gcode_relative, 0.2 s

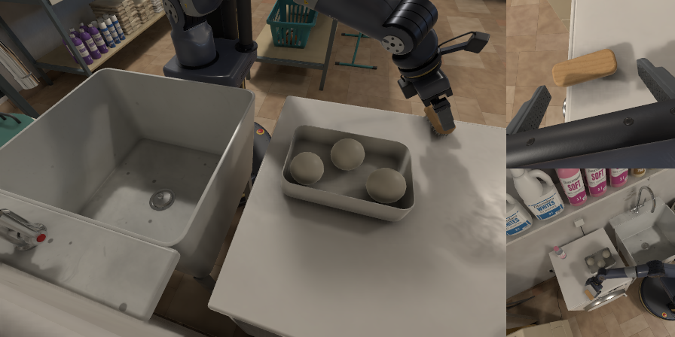R 282 734 363, -16 61 -77, 96 27 1, 109. Camera 829 489 732, -57 -22 -79, -31 95 -4

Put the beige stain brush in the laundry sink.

G91 G1 X-1.0 Y2.0 Z-0.7
